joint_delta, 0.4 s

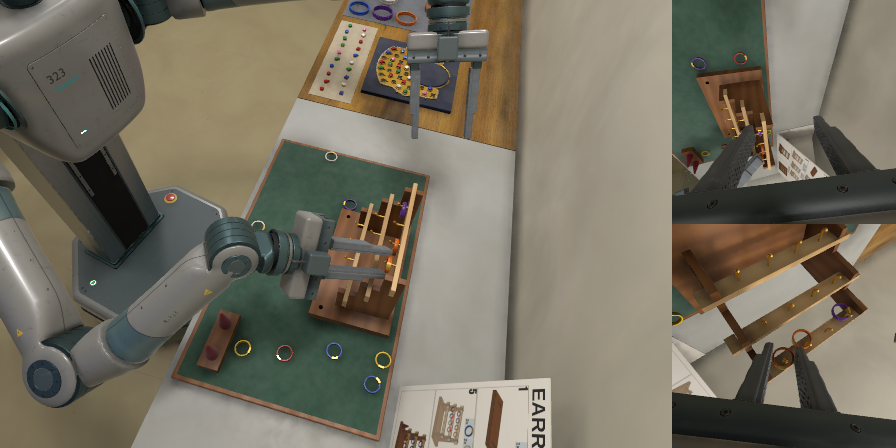R joints 60 28 -43 104 46 -62 68, 785 -54 185, 72 55 -42, -15 72 68, 30. L joints 96 36 -67 73 96 -83 146, 782 194 281, 34 -45 -82, 92 34 20, 82. Torso joints 576. Base. Camera 826 -407 828, -19 50 -84, 89 45 7

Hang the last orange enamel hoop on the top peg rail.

R494497498491495510495470 L500500500500500500500500 B500500500
